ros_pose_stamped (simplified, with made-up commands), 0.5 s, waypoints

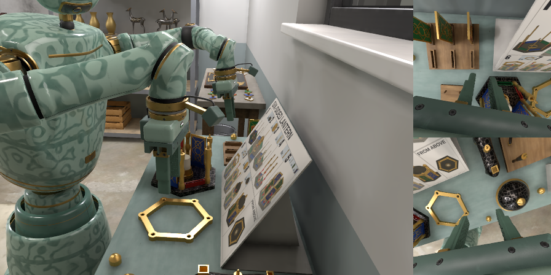R 539 -333 222, 1 0 -100, 3 -100 0, 52. L 579 166 187, 18 -1 -98, -3 -100 0, 25. Base. Camera 709 -824 516, -19 91 -38, 98 22 3
right_pose: {position: {x: 0.5390, y: -0.3330, z: 0.2219}, orientation: {x: -1.000, y: -0.017, z: -0.005, w: 0.000}}
right_gripper: {position: 0.0521}
left_pose: {position: {x: 0.5790, y: 0.1662, z: 0.1866}, orientation: {x: 0.996, y: -0.014, z: 0.090, w: 0.003}}
left_gripper: {position: 0.0254}
base: {forward: 0.0000, left: 0.0000, turn_left: 0.000}

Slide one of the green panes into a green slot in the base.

right_pose: {position: {x: 0.5392, y: -0.3332, z: 0.2217}, orientation: {x: -1.000, y: -0.017, z: -0.005, w: 0.000}}
left_pose: {position: {x: 0.6626, y: 0.2723, z: 0.1786}, orientation: {x: 0.986, y: 0.083, z: 0.145, w: -0.011}}
